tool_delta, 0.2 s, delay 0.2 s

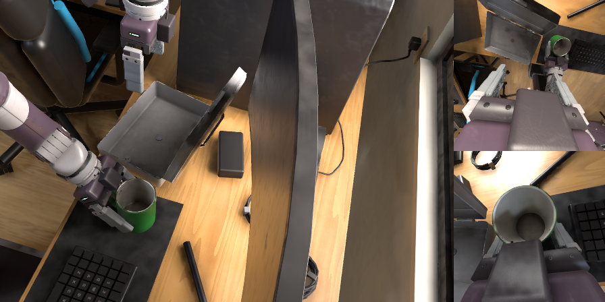R -83 892 498, 67 72 -17, -26 1 -97, 78. L -68 614 634, 0 100 0, -26 0 -97, 94. Camera 1695, 10 80 59, 99 -13 0

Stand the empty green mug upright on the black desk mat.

R495502503500500500490 L499500500
